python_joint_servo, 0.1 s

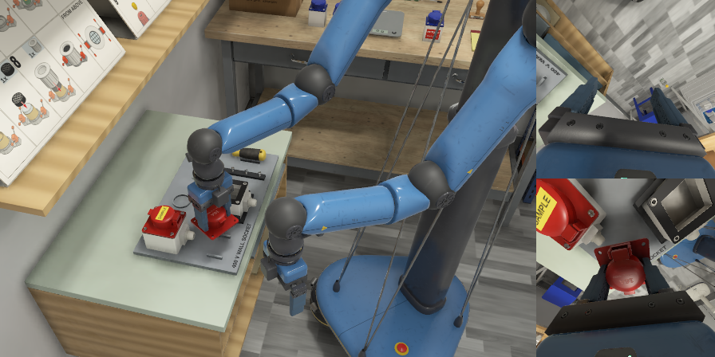R joints -13 34 61 0 -95 -93, 615 -89 113, 0 0 -100, -96 -27 0, 57. L joints -5 22 81 0 -104 5, 568 172 123, 0 0 -100, 0 100 0, 94. Torso joints 845. Base. Camera 868 694 1025, -33 -64 -69, -89 46 -1
right.servo_j([-0.232, 0.585, 1.070, 0.000, -1.659, -1.617])
right.gripper.move(0.057)
left.servo_j([-0.090, 0.391, 1.418, -0.003, -1.808, 0.089])
left.gripper.move(0.094)
torso.move(0.845)
base.move(0.000, 0.000, 0.000)

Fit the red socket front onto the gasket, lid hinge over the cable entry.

right.servo_j([-0.224, 0.570, 1.112, 0.002, -1.685, -1.476])
right.gripper.move(0.048)
